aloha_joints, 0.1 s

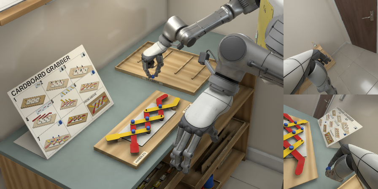R joints 0 60 -32 116 30 -45 30, 499 -376 103, 0 -1 -100, 95 31 0, 3, tips 16 36 134, 17 63 136, 7 47 73, -11 45 64. L joints 120 137 -102 137 -108 91 -111, 325 506 480, 0 0 -100, -64 -76 0, 104, tips 9 10 133, 25 -112 135, 6 -113 135, -11 -113 131. Torso joints 913. Base. Camera 345 1254 1159, 10 -81 -58, -99 -10 -4
[2.086, 2.387, -1.775, 2.387, -1.879, 1.596, -1.940, 1.00, 0.009, 0.010, 0.133, 0.025, -0.112, 0.135, 0.006, -0.113, 0.135, -0.011, -0.113, 0.131, -0.008, 1.039, -0.557, 2.025, 0.524, -0.790, 0.515, 0.03, 0.016, 0.036, 0.134, 0.017, 0.063, 0.136, 0.007, 0.047, 0.073, -0.011, 0.045, 0.064, 0.913, 0.000, 0.000, 0.000]

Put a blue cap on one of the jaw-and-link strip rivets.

[2.086, 2.388, -1.775, 2.387, -1.879, 1.596, -1.941, 1.00, 0.009, 0.010, 0.133, 0.025, -0.112, 0.135, 0.006, -0.113, 0.135, -0.011, -0.113, 0.131, 0.067, 0.999, -0.642, 2.057, 0.531, -0.818, 0.454, 0.00, 0.016, 0.040, 0.134, 0.017, 0.058, 0.134, 0.007, 0.047, 0.072, -0.011, 0.045, 0.064, 0.913, 0.000, 0.000, 0.000]
